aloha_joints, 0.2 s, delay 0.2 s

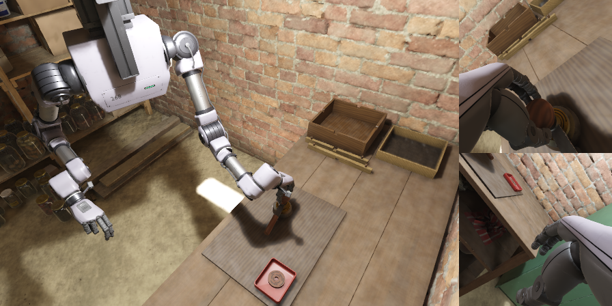R joints -46 22 132 20 -30 -24, 289 -292 138, 35 -8 -93, 82 51 26, 66, tips 15 6 125, 24 87 125, 5 87 126, -11 40 66, -27 38 59. L joints 23 0 65 -35 -101 108, 489 375 102, 0 0 -100, 35 -94 0, 45, tips 15 -17 124, 23 -77 126, 5 -77 125, -11 -40 65, -27 -37 59. Torso joints 785. Base. Camera 1032 -110 982, -67 33 -66, 49 87 -8
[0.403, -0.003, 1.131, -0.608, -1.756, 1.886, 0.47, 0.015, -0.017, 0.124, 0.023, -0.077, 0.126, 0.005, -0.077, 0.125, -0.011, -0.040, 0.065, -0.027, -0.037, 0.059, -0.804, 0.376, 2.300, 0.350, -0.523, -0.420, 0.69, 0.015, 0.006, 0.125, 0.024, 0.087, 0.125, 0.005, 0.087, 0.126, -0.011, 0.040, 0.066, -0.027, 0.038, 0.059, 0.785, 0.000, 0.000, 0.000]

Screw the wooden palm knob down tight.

[0.130, 0.043, 1.513, -0.516, -1.320, 1.088, 0.29, 0.017, -0.049, 0.116, 0.022, -0.060, 0.122, 0.005, -0.061, 0.121, -0.011, -0.040, 0.060, -0.027, -0.037, 0.055, -0.804, 0.376, 2.301, 0.350, -0.523, -0.420, 0.69, 0.015, 0.006, 0.124, 0.025, 0.087, 0.125, 0.005, 0.087, 0.126, -0.012, 0.041, 0.065, -0.027, 0.038, 0.060, 0.785, 0.000, 0.000, 0.000]
